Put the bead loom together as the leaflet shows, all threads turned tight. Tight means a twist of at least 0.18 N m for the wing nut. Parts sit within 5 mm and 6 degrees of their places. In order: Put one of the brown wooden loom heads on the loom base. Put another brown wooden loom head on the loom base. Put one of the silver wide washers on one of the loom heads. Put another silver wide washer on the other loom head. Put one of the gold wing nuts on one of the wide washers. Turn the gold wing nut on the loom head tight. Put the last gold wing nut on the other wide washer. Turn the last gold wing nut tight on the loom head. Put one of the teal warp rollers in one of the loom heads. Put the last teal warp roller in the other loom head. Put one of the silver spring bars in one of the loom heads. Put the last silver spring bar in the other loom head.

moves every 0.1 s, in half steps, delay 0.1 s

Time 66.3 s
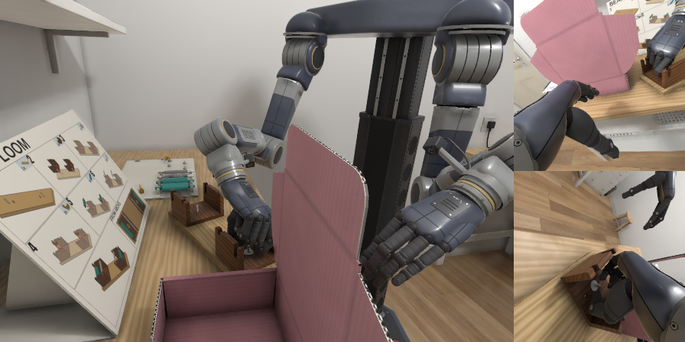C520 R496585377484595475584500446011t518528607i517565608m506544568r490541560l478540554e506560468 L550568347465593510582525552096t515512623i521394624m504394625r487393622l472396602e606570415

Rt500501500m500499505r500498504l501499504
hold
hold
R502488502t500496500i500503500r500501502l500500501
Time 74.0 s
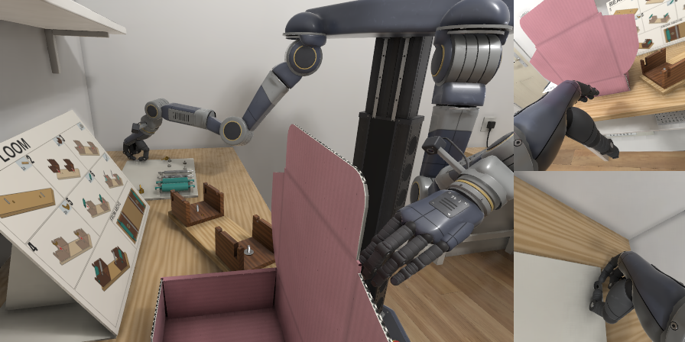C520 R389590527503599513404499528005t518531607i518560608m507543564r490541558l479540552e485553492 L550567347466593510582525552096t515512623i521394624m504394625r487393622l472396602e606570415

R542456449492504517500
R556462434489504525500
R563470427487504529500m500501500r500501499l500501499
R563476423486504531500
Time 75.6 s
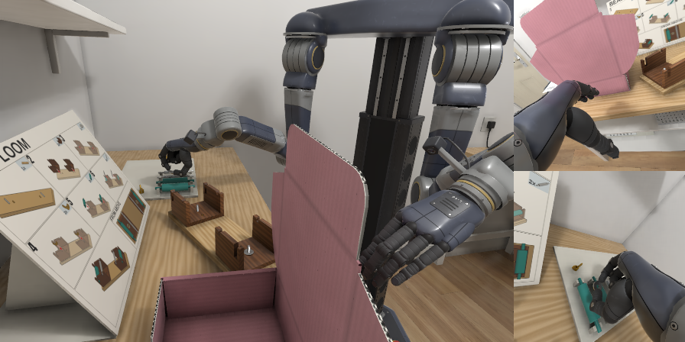C520 R442577453474596510415473546006t518532607i518560608m506545563r490542556l478542551e528569487 L550568347465593510582525552096t515512623i521394624m504394625r487393622l472396602e606570415

R557504408514510463500
R559506408515510459500
R556508414515510461500
R547510423512508467500e501464403
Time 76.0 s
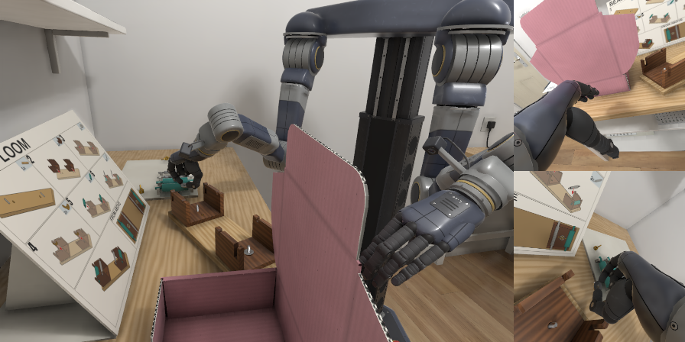C520 R456579434501598522414490550006t518532607i518560608m506545563r490542556l478542551e518564469 L550568347465593510582525552096t515512623i521394624m504394625r487393622l472396602e606570415

R542512432509508473500e533462403
R538514448506504481500e532468429
R526510467503502490500t499506496i502492495r500501500e519480462
R512504487500502496500e508490483
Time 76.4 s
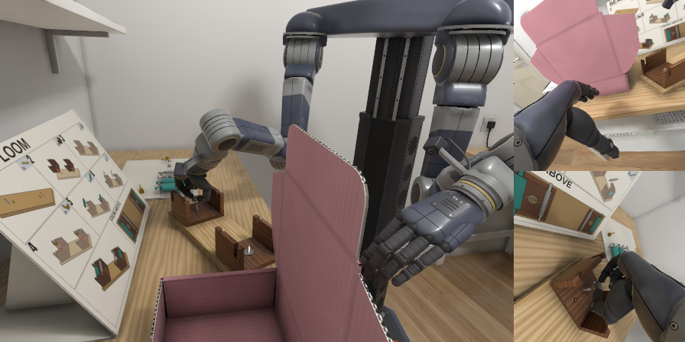C520 R464581422516595526416500554006t517532607i518560608m506545563r490542556l478542551e524558454 L550568347465593510582525552096t515512623i521394624m504394625r487393622l472396602e606570415

R502500498
R500500502
hold
hold
R500500502
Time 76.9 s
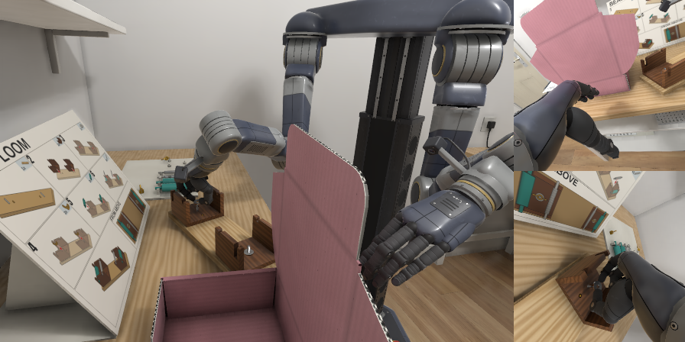C520 R465582422517595526416500554006t517532607i519560608m506545563r490543556l478542551e524557453 L550568347465593510582525552096t515512623i521394624m504394625r487393622l472396602e606570415

R498504502e507498495
R498508504e511498495
R500510504e508500497
R500514504
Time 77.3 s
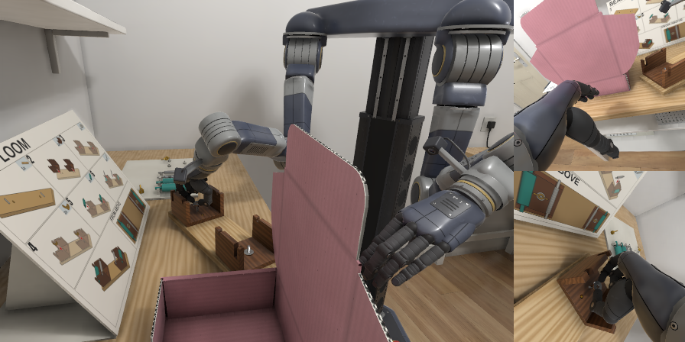C520 R464583422517595526416500554006t517532607i519560608m506545563r490543556l478542551e525557453 L550568347465593510582525552096t515512623i521394624m504394625r487393622l472396602e606570415

R500514502
R500510502
R500506500
hold
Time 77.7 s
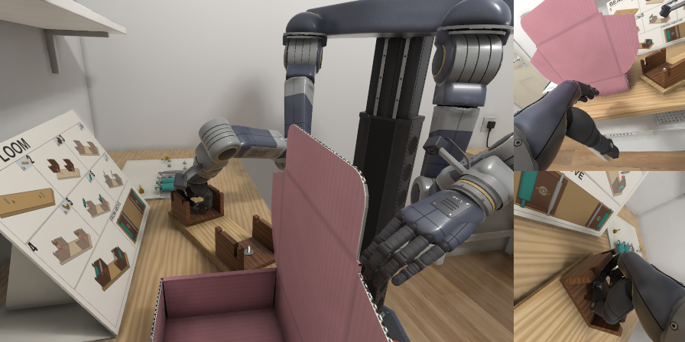C520 R464586422517595526416500554006t517532607i519561608m506545563r490543556l478542551e526558453 L550568347465593510582525552096t515512623i521394624m504394625r487393622l472396602e606570415

hold
Rt500506498i501492496
Rt500503499i500496498
Rt500500499i500501500
Rt500498500i500502500
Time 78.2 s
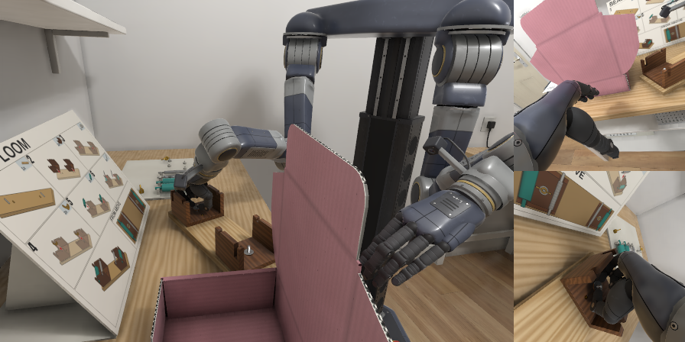C520 R464586422517595526416500554006t517532607i518560608m506545563r490543556l478542551e526558453 L550568347465593510582525552096t515512623i521394624m504394625r487393622l472396602e606570415

R500498502t500497500i500503500
Ri500504500m500499502r500499502l500499501
Rt501499500m500499506l500499504
Rr500498506l500499503
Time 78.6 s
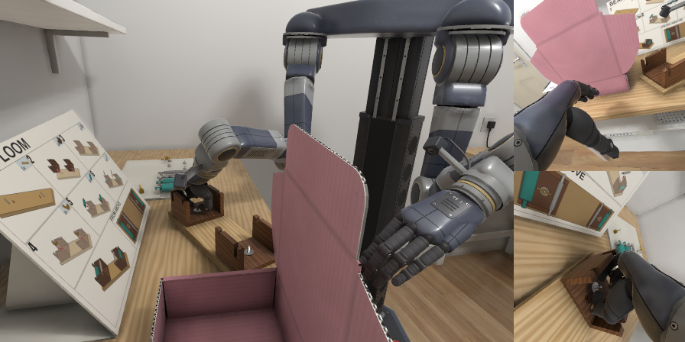C520 R464586422517595526416500554010t517529607i518564608m506545564r490542557l478541551e526558453 L550568347465593510582525552096t515512623i521394624m504394625r487393622l472396602e606570415

Ri499500500m500500506r500500504l501499505
Ri499500500m500499504r500500504
Rm500499504r500500502l501499504
Rm500500503r500500502
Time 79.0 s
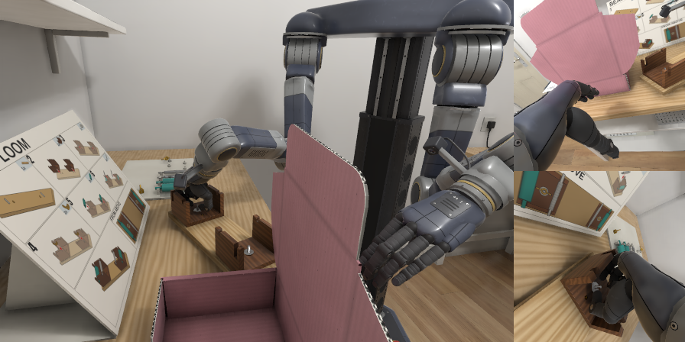C520 R464586422517595526416500554010t517529607i518565608m506544571r490541562l478540556e526558453 L550568347465593510582525552096t515512623i521394624m504394625r487393622l472396602e606570415

Rr500500502
Rl500500501
R500494502r500499501
R500484502r500499501e505494491
R502468502m500500501r500499501e508488483
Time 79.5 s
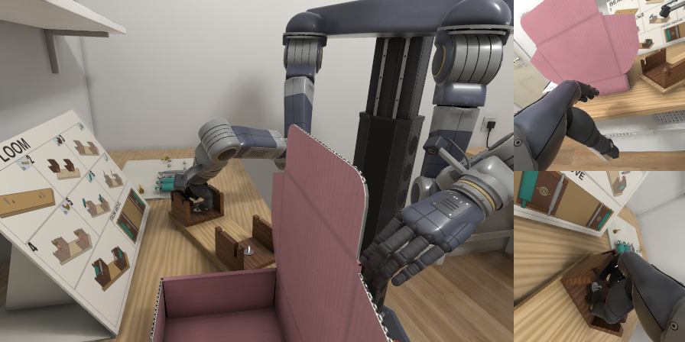C520 R464585422517595526416500554010t517529607i517565608m507544574r490541565l479539559e526557453 L550568347465593510582525552096t515512623i521394624m504394625r487393622l472396602e606570415

R502454502e509484477
R502446502e509480473
R502444502e510478469
R502454502e509480473
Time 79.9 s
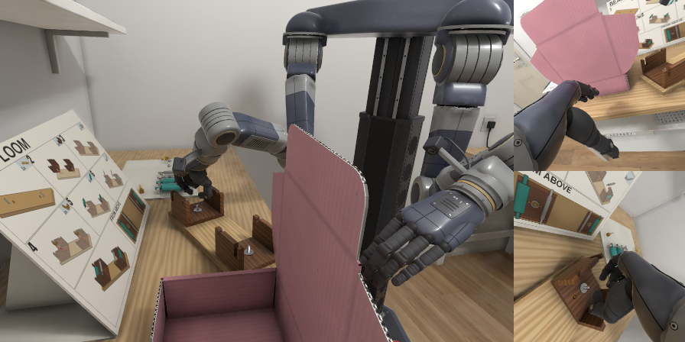C520 R464575422517595526416501554010t517529607i517565608m507544574r490540566l479539559e529553447 L550568347465593510582525552096t515512623i521394624m504394625r487393622l472396602e606570415

R500468502e506484481
R500482502e503490488
hold
hold
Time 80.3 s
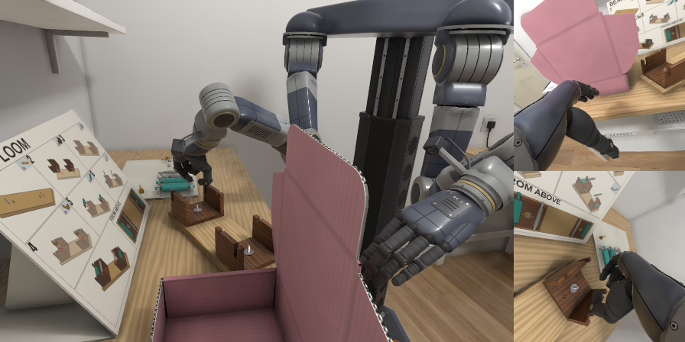C520 R464569422517595526416500554010t517529607i517565608m507544574r490540566l479539559e530551444 L550568347465593510582525552096t515512623i521394624m504394625r487393622l472396602e606570415

hold
Rt500499501i499502503
Rt501492510i498510512
Rt500479517i497525517
Rt500467515i499534512
Rt500472507i500527503
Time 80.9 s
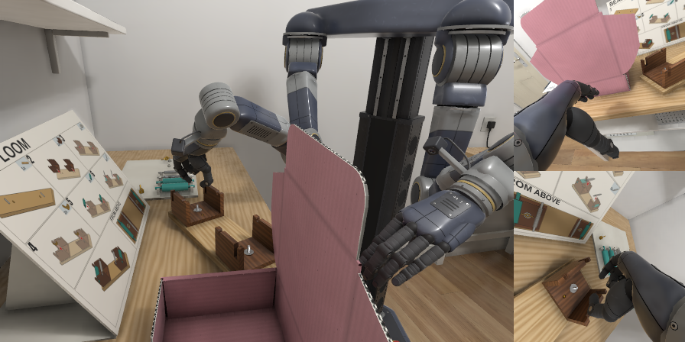C520 R464569422517595526416500554026t518520617i515578621m507544574r490540566l479539559e530551444 L550568347465593510582525552096t515512623i521394624m504394625r487393622l472396602e606570415

R502498502t498482499
Rt497491498i500504499
hold
hold
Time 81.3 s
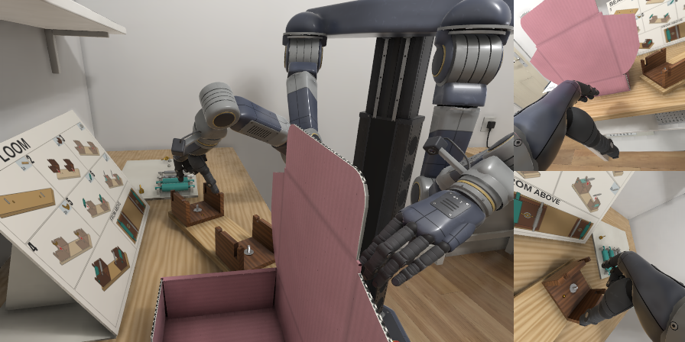C520 R464569422517595526416500554068t516490624i515605624m507544574r490540566l479539559e530551444 L550568347465593510582525552096t515512623i521394624m504394625r487393622l472396602e606570415

hold
R486496515499494506500t500506501i500497501e506504503
R469496529497486512500t500516501i500489501e513512514
R451498545490474521500t500516501i500488501e513532542
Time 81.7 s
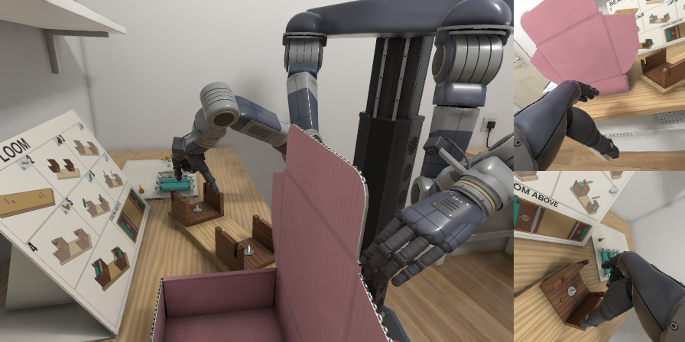C520 R461568425512596526413497550061t515495624i515599626m507544574r490540566l479539559e531552445 L550568347465593510582525552096t515512623i521394624m504394625r487393622l472396602e606570415

R435498557484464530500t500513500i500489500
R428502566480458536500t500513500i500489500
R428506568478456536500t500514500i500489500
R426508566483454526500t500513500i500489500
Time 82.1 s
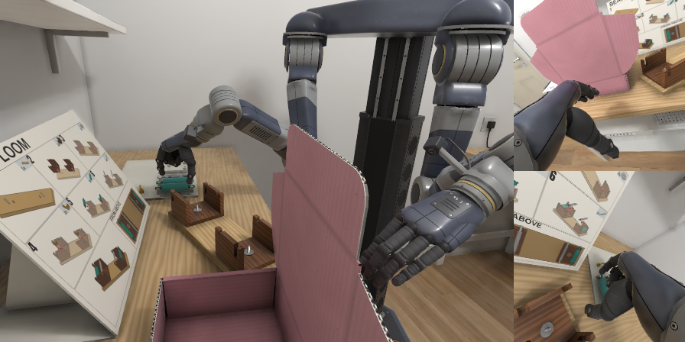C520 R446569436486598514405483527038t515511624i515585626m507544574r490540566l479539559e533561459 L550568347465593510582525552096t515512623i521394624m504394625r487393622l472396602e606570415

R424512564490452517500t500510500i500489500
R423518559502454504500t500508500i500488500
R423524557515456494500t500508500i500487500
R423528556527456489500t500509500i500488500
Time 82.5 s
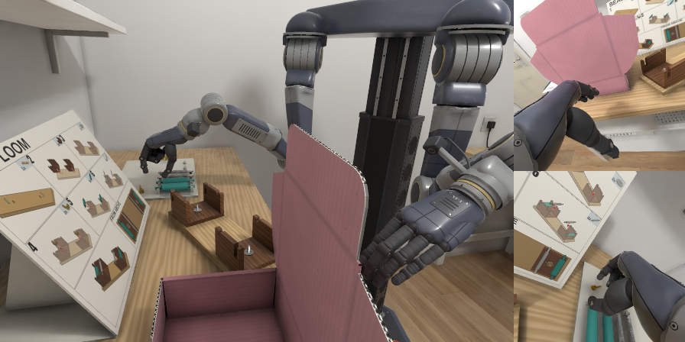C520 R429572449476597504403476494018t515524624i515571626m507544574r490540566l479539559e531567475 L550567347465593510582525552096t515512623i521394624m504394625r487393622l472396602e606570415

R428532550532460488500t500505500i500493500
R447530538525470491500t500504500i500496500
R467522526515478496500t500500499i500497499
R484510512t500506499i501493498m500500499r500500499l500500499
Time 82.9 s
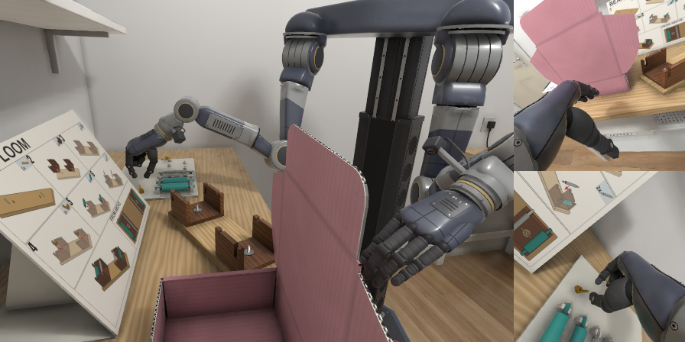C520 R416579458481597518407488465007t515531625i515562626m507544574r490540566l479539559e519564468 L550568347465593510582525552096t515512623i521394624m504394625r487393622l472396602e606570415

R498502504502498500500t500502500i500500499m499500500r500500501l500500501
R502500500i500502501r500500501l500500501
hold
hold
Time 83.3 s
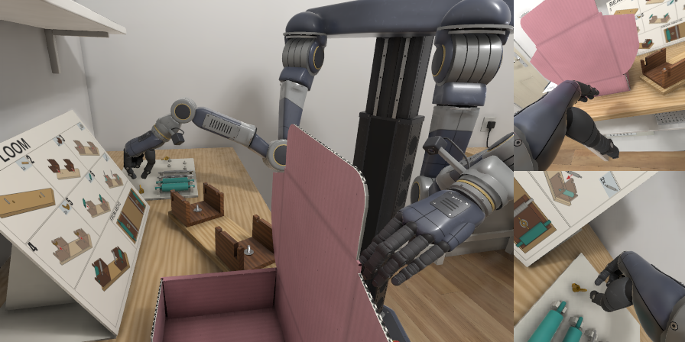C520 R414579460481596519408489462004t515533624i516561626m506544574r490540566l478539560e517563468 L550568347465593510582525552096t515512623i521394624m504394625r487393622l472396602e606570415

hold
hold
R504500500
hold
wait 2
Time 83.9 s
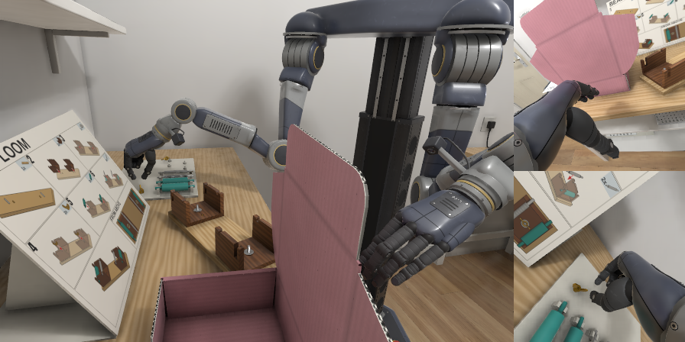C520 R415580459481596519408489462004t515533624i516561626m506544574r490540566l478539560e518564468 L550568347465593510582525552096t515512623i521394624m504394625r487393622l472396602e606570415

R500508500
R500516500
R502526502500498502500
R502532502
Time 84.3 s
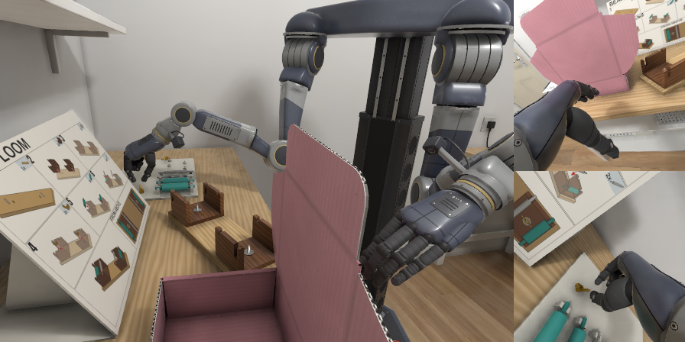C520 R414582459481596519408489462004t515533624i516561626m506544574r490540566l478539560e518564469 L550568347465593510582525552096t515512623i521394624m504394625r487393622l472396602e606570415

R502526502
R502514500
hold
hold
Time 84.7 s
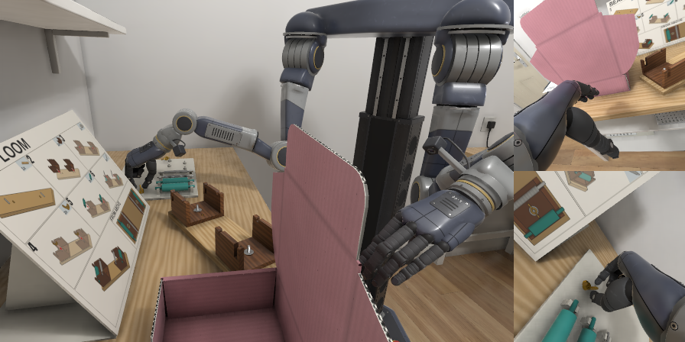C520 R414587459480596519409489461004t515533624i516561626m506544574r490540566l478539560e520565471 L550568347465593510582525552096t515512623i521394624m504394625r487393622l472396602e606570415

hold
Rt500505500i500494500
hold
Rt500505500i501493499
Rt500504500i501494499m501500500
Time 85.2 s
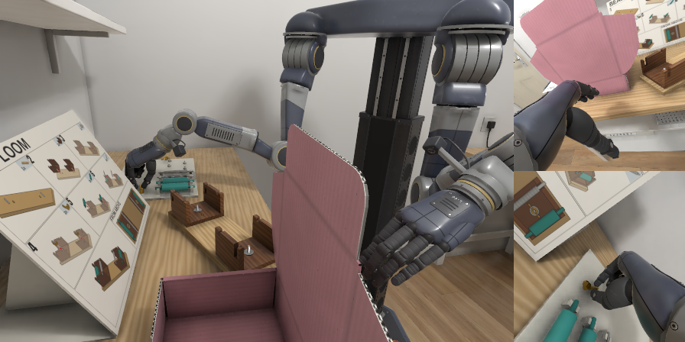C520 R414587459480596519409489461000t515537624i516555626m506544574r490540566l478539560e520565471 L550568347465593510582525552096t515512623i521394624m504394625r487393622l472396602e606570415

Rt500504500
Rt500502499i500497499
Rt501506497i501493497m500500498r500500498l501500498
Rt501508497i501491497m500500497r500500497
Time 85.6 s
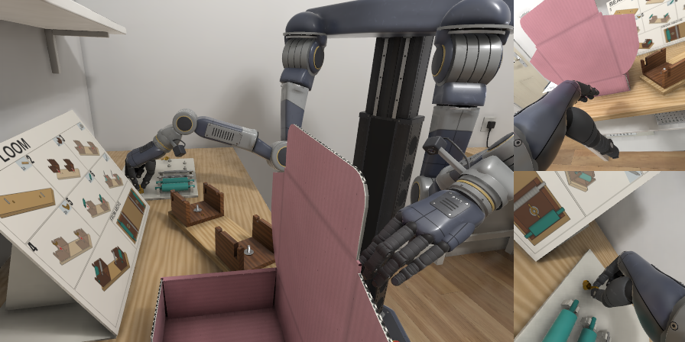C520 R414587459480596519409489461000t515538625i516553626m507544574r490540566l478539560e520565471 L550568347465593510582525552096t515512623i521394624m504394625r487393622l472396602e606570415

Ri501492497m500500497r500500497l501500497
R502494500m500500497r500500497l501500497
R504482498m500500497r500500497
R514466487498494502500t501508497m500500497r500500497l500500498
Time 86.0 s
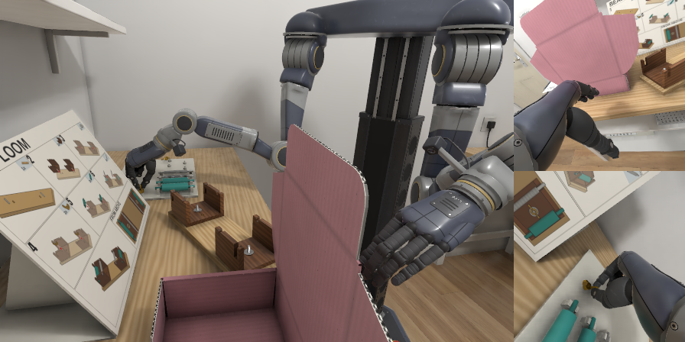C520 R415586459480596519408489461000t515539624i517552625m507544570r490540562l479539556e520565471 L550568347465593510582525552096t515512623i521394624m504394625r487393622l472396602e606570415

R528450467497484506500m500500497r500500497l500500498
R543446445495474509500
R555452428493462511500m500500497r500501497l500501498
R560462418488456513500
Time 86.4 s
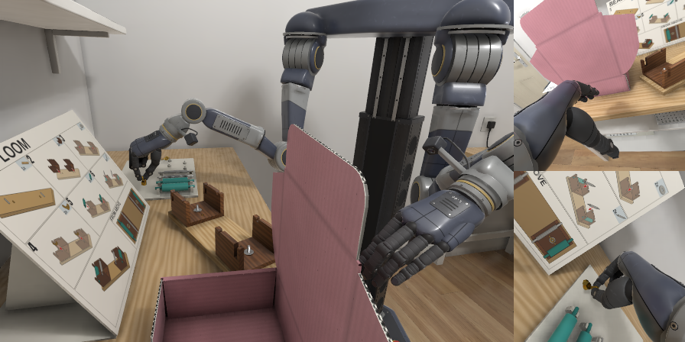C520 R423575447471595511419481445000t515539624i516552625m507544567r491540559l479540554e524566474 L550568347465593510582525552096t515512623i521394624m504394625r487393622l472396602e606570415

R560468414486452515500m500500497l500501498
R562474415486450515500r499501499
R564478415485448510500
R564482413485446508500t501508498m500501499r499501499l500501499
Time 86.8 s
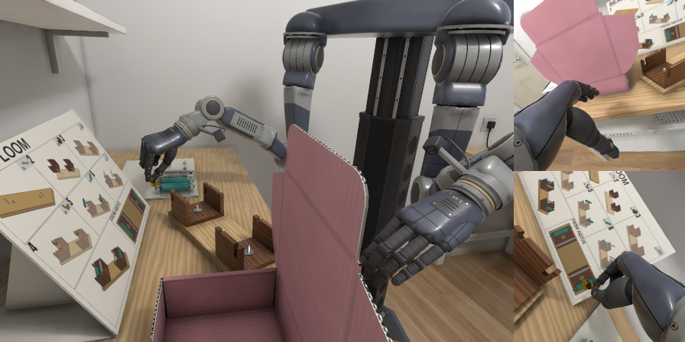C520 R435569430462592491442469424000t515539624i516552625m507544564r490541557l479541552e528568480 L550568347465593510582525552096t515512623i521394624m504394625r487393622l472396602e606570415

R562484413485444508500
R564486415485444504500
R566488417488444503500r500502499
R568490419492446501500
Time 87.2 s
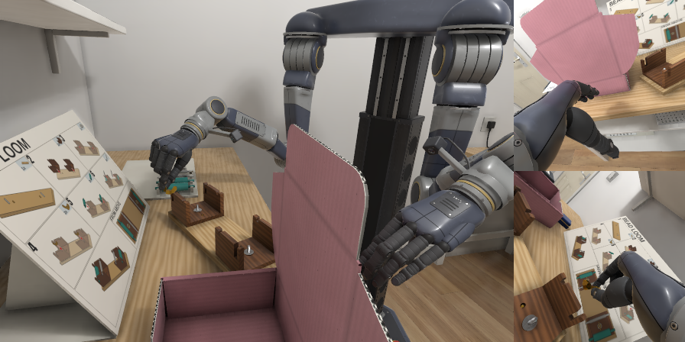C520 R449566410466588467479459411000t515539624i516553625m507545563r490542556l478542551e529569481 L550568347465593510582525552096t515512623i521394624m504394625r487393622l472396602e606570415

R571492422496448500500e483490460
R577494424502450500500
R583498429510456501500
R588504440518468502500
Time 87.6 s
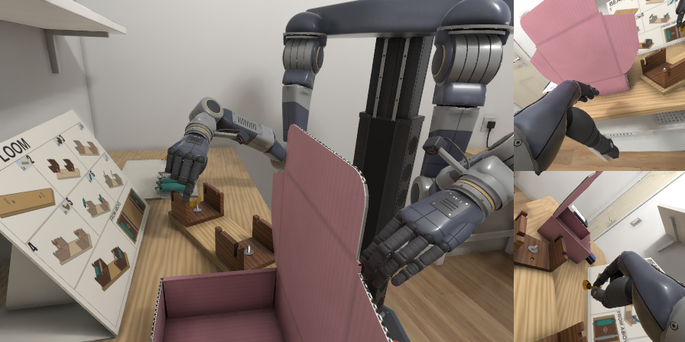C520 R468565390482589457518460410000t515539624i516553625m507545563r490543556l478542551e525566472 L550568347465593510582525552096t515512623i521394624m504394625r487393622l472396602e606570415

R592512450528482505500
R589524458531494508500
R583534461531502510500
R568538468525504507500
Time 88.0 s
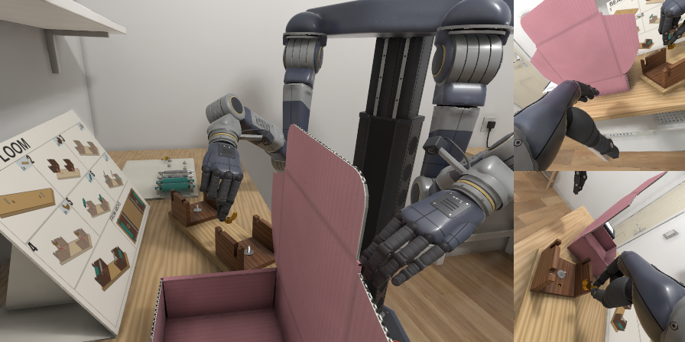C520 R485569381481595474526479406000t515539624i516553625m507545563r490543556l478542551e526565470 L550568347465593510582525552096t515512623i521394624m504394625r487393622l472396602e606570415

R547532477514502504500
R523522489506500503500
R508510497
hold
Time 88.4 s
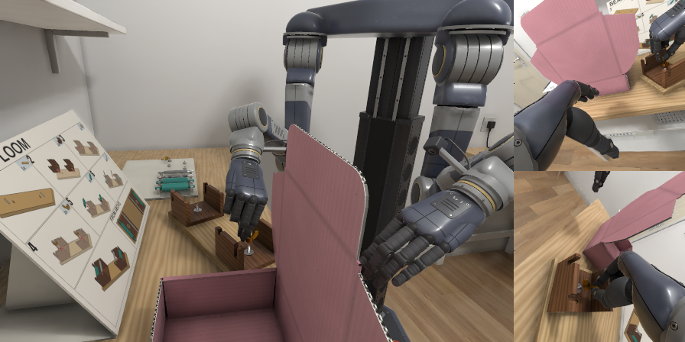C520 R494576377478596484526490404000t515539624i516553625m507545563r490543556l478542551e528565469 L550568347465593510582525552096t515512623i521394624m504394625r487393622l472396602e606570415

hold
hold
hold
R500498504
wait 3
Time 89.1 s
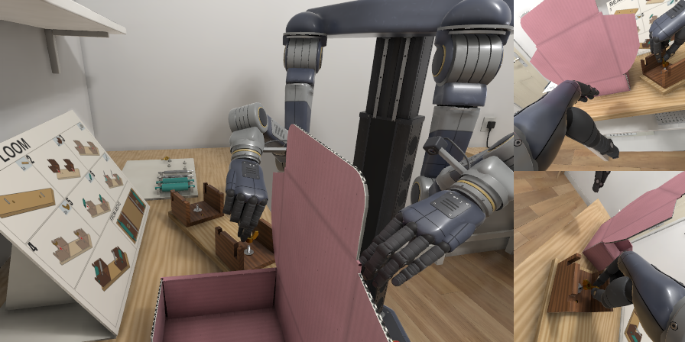C520 R494576377478596484526490404000t515539624i516553625m507545563r490543556l478542551e528565469 L550568347465593510582525552096t515512623i521394624m504394625r487393622l472396602e606570415

R500500502500500498500
R498504502500500496500
R496508502499500494500
R498512502499500494500
R498514502500500496500
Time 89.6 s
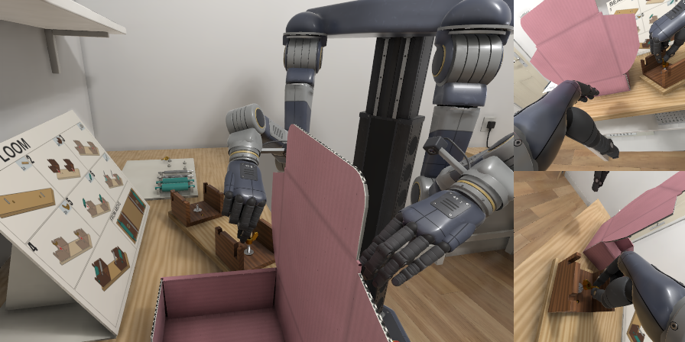C520 R494577377481597483526489404000t515539624i516553625m507545563r490543556l478542551e528565469 L550568347465593510582525552096t515512623i521394624m504394625r487393622l472396602e606570415

R500512502
R502510502
R502508502
hold
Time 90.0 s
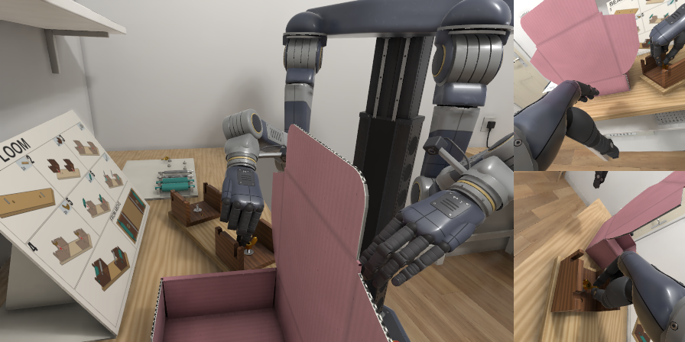C520 R493580377482597484525489404000t515539624i516553625m507545563r490543556l478542551e528566470 L550568347465593510582525552096t515512623i521394624m504394625r487393622l472396602e606570415

hold
hold
Rt501504499i501496499
Rt500501500i500499500
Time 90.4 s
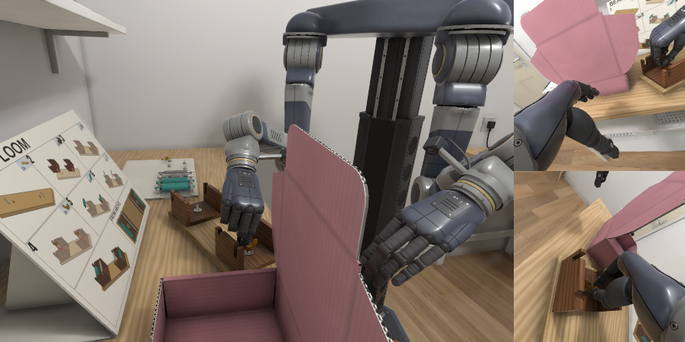C520 R493580377482597484525489404000t515539624i516553625m507545563r490543556l478542551e528566470 L550568347465593510582525552096t515512623i521394624m504394625r487393622l472396602e606570415

Rt500498500i500501500
Rt500497500i500502500
Rt500496500i499504500
Rt500494500i499508500m500500502r500499502l500499501
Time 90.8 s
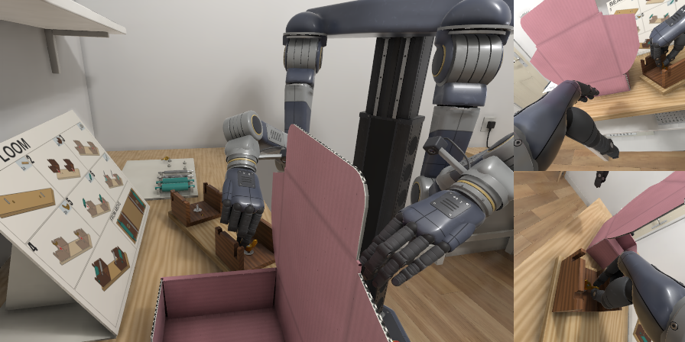C520 R493580377482597484525489404000t515537624i516554626m507545563r490543556l478542551e528566470 L550568347465593510582525552096t515512623i521394624m504394625r487393622l472396602e606570415

Rt500496500m500501504r500496504l501497503
Rm500500505r500499505l501498505
Rm500498507r500499503
Rr500501504l500500502
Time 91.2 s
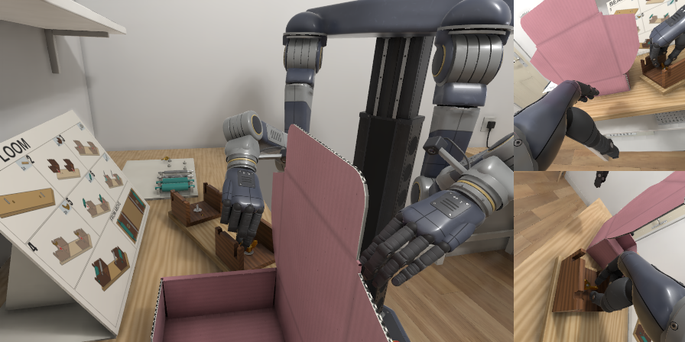C520 R493580377482597484525489404006t515532624i516562626m507545568r490541560l479539555e528566470 L550568347465593510582525552096t515512623i521394624m504394625r487393622l472396602e606570415

Rm500499504r500501503l500500502
Rr500501503
Rm499500502r500500502l500500502
hold
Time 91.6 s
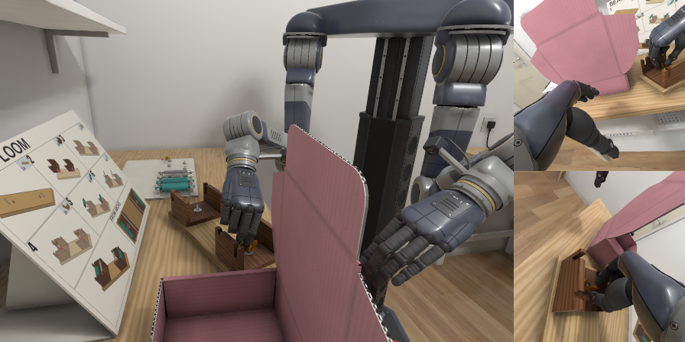C520 R493580377482597484525489404006t515532624i515562626m507543573r490542564l478539557e528566470 L550568347465593510582525552096t515512623i521394624m504394625r487393622l472396602e606570415

Rr500499501l501500502
R502498502504522496500r500499501
R505498505511562493500
R511498505511590489500
R512498503510602487500e531492475
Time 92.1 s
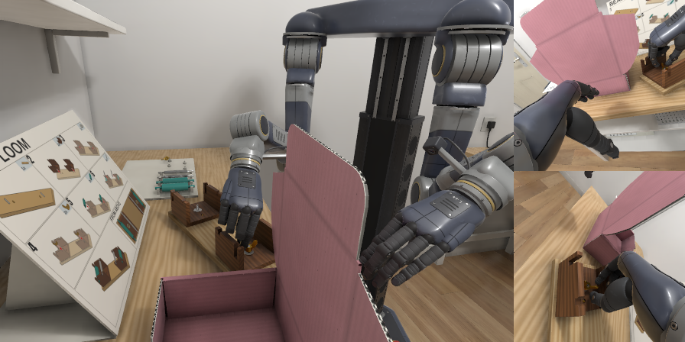C520 R494580378483598495495494400006t515532624i516562626m506543574r490541566l479539559e531566469 L550568347465593510582525552096t515512623i521394624m504394625r487393622l472396602e606570415

R508498501506604487500e531484459
R508498497499604488500
R504498498495604491500
R502500500494604497500
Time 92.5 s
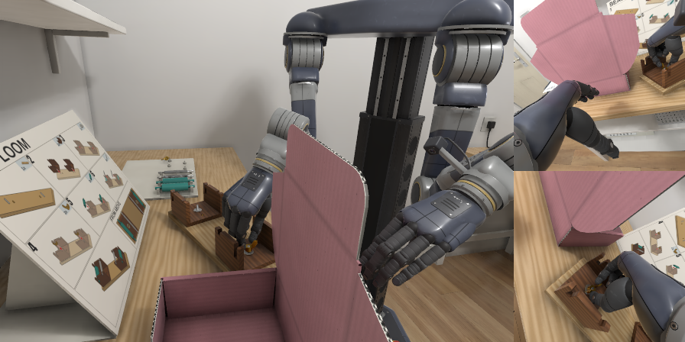C520 R496580378494600506426499433006t514531624i516563626m506543574r490541566l479539560e537562460 L550568347465593510582525552096t515512623i521394624m504394625r487393622l472396602e606570415

R502496500498564502500
R502494500502478500500t502500500
R502492500504412496500t503500500
R502486502506390497500
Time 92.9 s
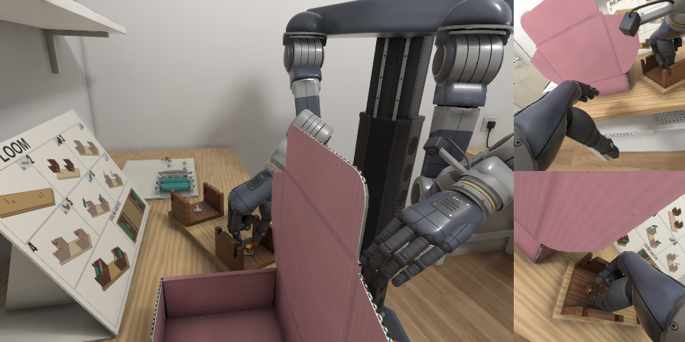C520 R497580378496600507416500446007t514531624i516562626m506543574r490541566l479539560e537562460 L550568347465593510582525552096t515512623i521394624m504394625r487393622l472396602e606570415

R502484504506386499500
R502484504500386502500t499500500
R502486504496386504500t499500500
R502490504494388501500e466490482
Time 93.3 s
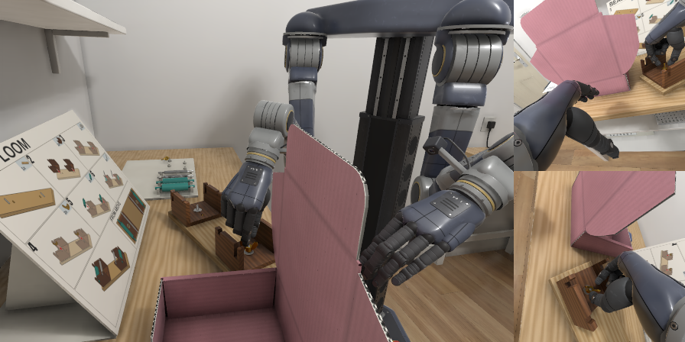C520 R497577378490599504485502401006t515531624i516562626m506543574r490541566l479539560e530563463 L550568347465593510582525552096t515512623i521394624m504394625r487393622l472396602e606570415

R499494506490388499500e461482471
R497496506482388496500
R497498508476388495500
R497498508472388497500
